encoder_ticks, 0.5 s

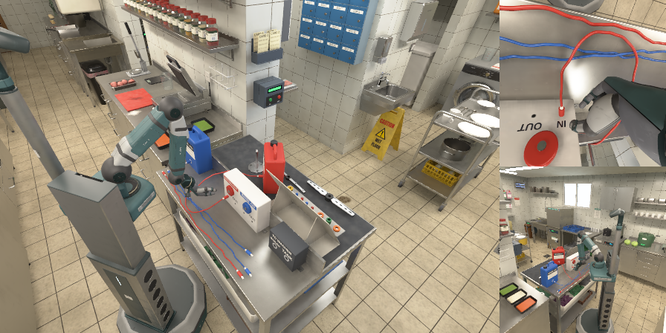R joints 38 46 147 -55 -143, 353 -271 105, 47 -84 -28, 24 42 -87, 17, tips 15 24 124, 15 70 125, 6 43 74. Torso joints 812. Base. Camera -549 -802 1138, 72 26 -64, 34 -94 1
2482,2575,3716,1425,424,17,15,24,124,15,70,125,6,43,74,812,0,0,2048

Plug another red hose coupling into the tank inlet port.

2483,2575,3717,1423,424,18,15,24,125,15,70,126,6,43,75,812,-63,0,2048
